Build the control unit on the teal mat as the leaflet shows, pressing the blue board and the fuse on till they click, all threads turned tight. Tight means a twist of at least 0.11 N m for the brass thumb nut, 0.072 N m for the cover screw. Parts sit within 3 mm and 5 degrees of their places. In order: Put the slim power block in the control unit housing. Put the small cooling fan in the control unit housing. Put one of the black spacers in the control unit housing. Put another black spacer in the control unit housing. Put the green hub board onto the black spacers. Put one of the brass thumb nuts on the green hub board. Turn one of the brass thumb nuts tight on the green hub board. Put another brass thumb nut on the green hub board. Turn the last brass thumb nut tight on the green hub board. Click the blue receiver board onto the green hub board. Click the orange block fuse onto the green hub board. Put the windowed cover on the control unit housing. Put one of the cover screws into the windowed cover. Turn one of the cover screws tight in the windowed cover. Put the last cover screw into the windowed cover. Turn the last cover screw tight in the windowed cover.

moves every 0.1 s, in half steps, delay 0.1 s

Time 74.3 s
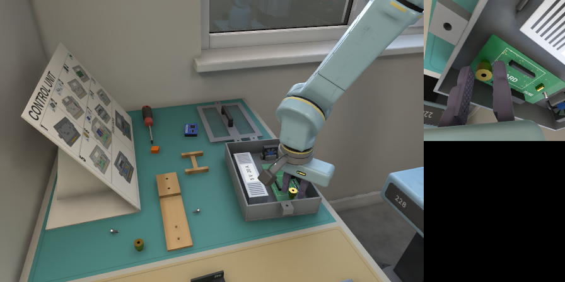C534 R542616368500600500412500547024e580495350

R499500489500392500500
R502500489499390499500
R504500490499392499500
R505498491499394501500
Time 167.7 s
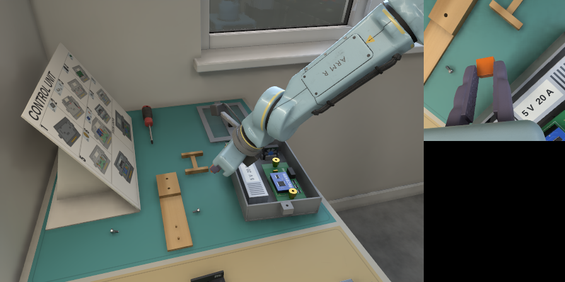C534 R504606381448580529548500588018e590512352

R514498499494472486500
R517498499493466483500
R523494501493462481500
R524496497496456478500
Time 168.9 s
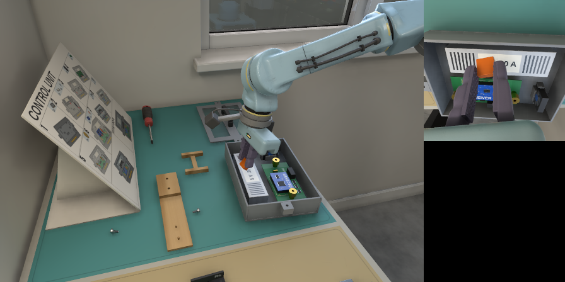C534 R519604381484598493461500592018e604531383

R526496504516454479500
R526494507517452481500
R525494508520452483500
R525494508522452485500
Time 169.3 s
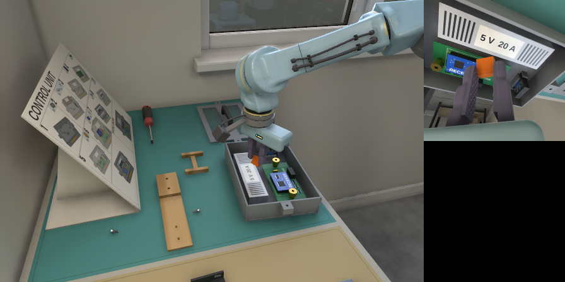C534 R525603383503600502428500569018e602531381

R523496507522454487500e503490497
R523496510522454487500e510490501
R523496510522454490500
R520498507525452493500
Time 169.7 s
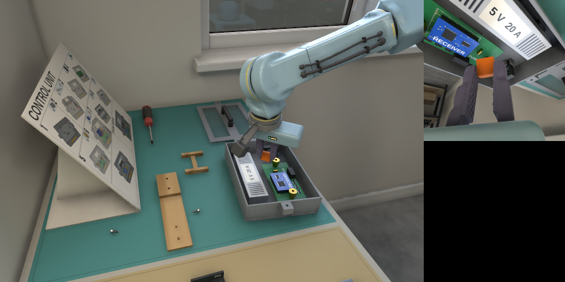C534 R531602385509597521408500539018e603528380

R520502510525452496500
R519506509524454497500
R517516507523458499500
R514528505520464502500
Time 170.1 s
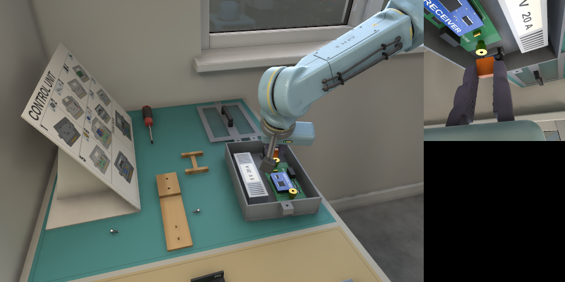C534 R535602387502592540400500504018e607525381

R510538504514474502500
R504544501
R501536501
R500518500500500500500
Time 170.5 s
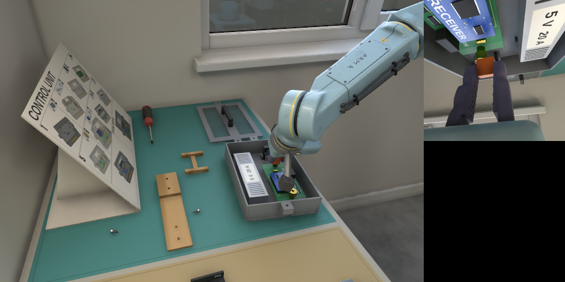C534 R537610387493587549401500485018e609527384

hold
hold
hold
R503500500501500501500
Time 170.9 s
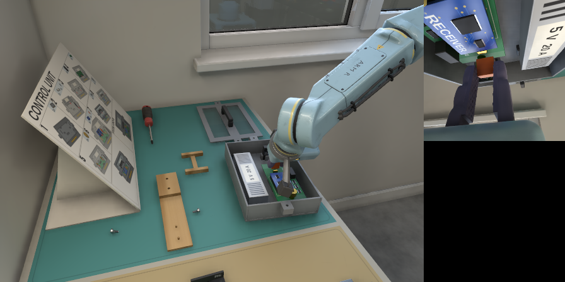C534 R537612387493587549401500485018e608528384

R506500500504498501500
R506500500504498501500
R503502500
R500506500
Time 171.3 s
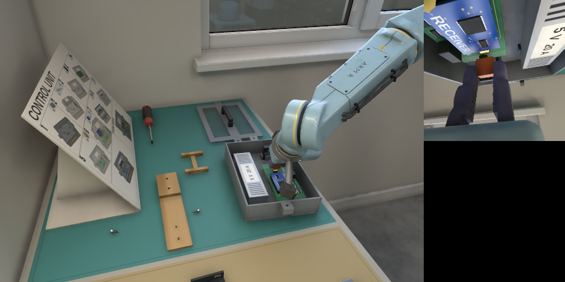C534 R538612387491585551401500484018e609527384

R500508500
R500508500
R500508500
R500510500
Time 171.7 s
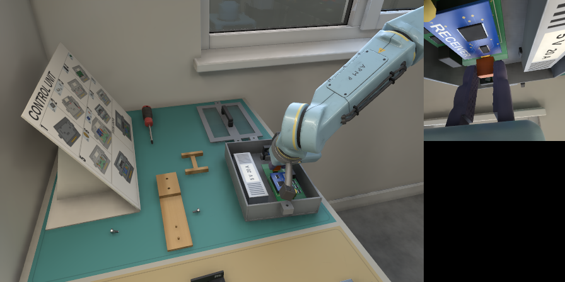C534 R538614387491585551401500484018e608528384

R500510500
R500510500e498512506
R500510500e498512506
R500506500e497510503
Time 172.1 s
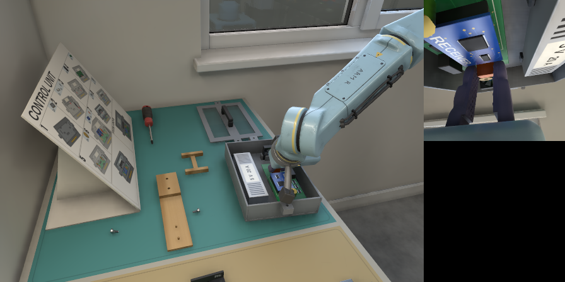C534 R538615387491585551401500484018e608530385

R500506500e497504500
Re499502499
hold
hold
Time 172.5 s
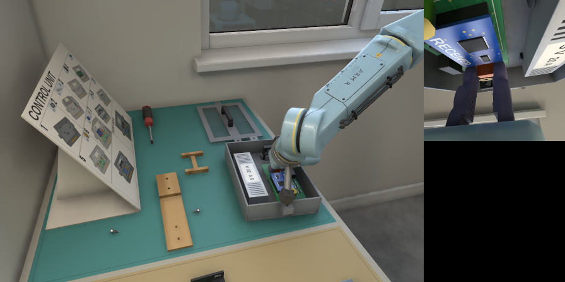C534 R538616387491585552401500484018e607530385

R500508500
R500510500
R500512500
hold
hold
R500514500
R500516500
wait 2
R500518500
R500522500
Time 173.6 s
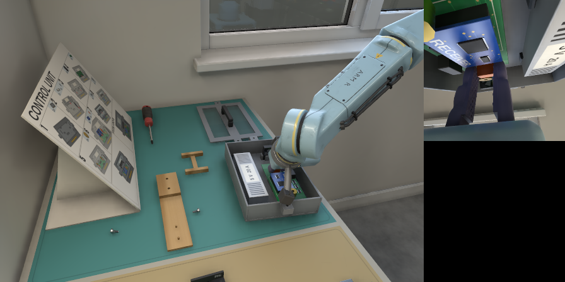C534 R538616387491585553401500484018e607530384

hold
R500520500
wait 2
R500514500
R500510500
R500504500
